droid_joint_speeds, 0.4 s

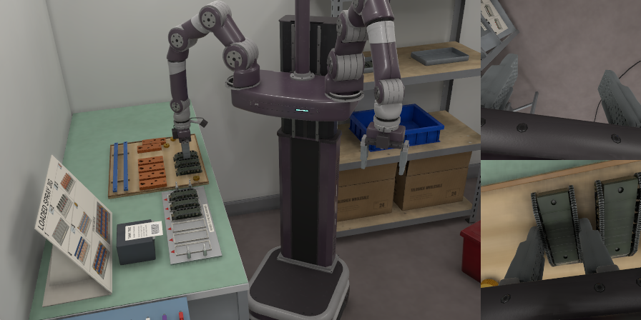R joints 90 35 74 69 -2 3 -34, 61 -465 30, 0 1 -100, 81 59 0, 41. L joints 32 27 9 111 0 33 -32, 374 383 293, 0 0 -100, 0 100 0, 94. Torso joints 852. Base. Camera 1686 585 1031, -79 -39 -48, -42 91 -5

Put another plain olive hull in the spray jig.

[0.00, -0.24, 0.00, 0.19, 0.01, 0.06, 0.00, 0.66, 0.00, 0.00, 0.00, 0.00, 0.00, 0.00, 0.00, 0.00, 0.000, 0.000, 0.000, 0.000]
